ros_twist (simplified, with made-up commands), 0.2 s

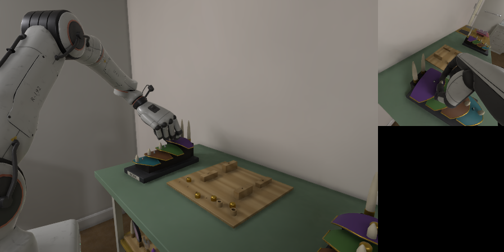R 557 476 110, 33 15 -93, 45 -89 2, 0, tips 25 50 154, 26 79 157, 9 64 89, -14 60 79, -31 59 72. Camera 227 -386 379, 42 88 -22, 90 -44 -1

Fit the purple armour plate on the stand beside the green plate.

twist: {linear: {x: 0.003, y: 0.002, z: -0.033}, angular: {x: 0.00, y: 0.00, z: 0.00}}
gripper: {position: 0.000}
thumb: {thumb_x: 0.000, thumb_y: 0.000, thumb_z: 0.000}
index: {index_x: 0.000, index_y: 0.000, index_z: 0.000}
middle: {middle_x: 0.000, middle_y: 0.000, middle_z: 0.000}
ring: {ring_x: 0.000, ring_y: 0.000, ring_z: 0.000}
little: {little_x: 0.000, little_y: 0.000, little_z: 0.000}
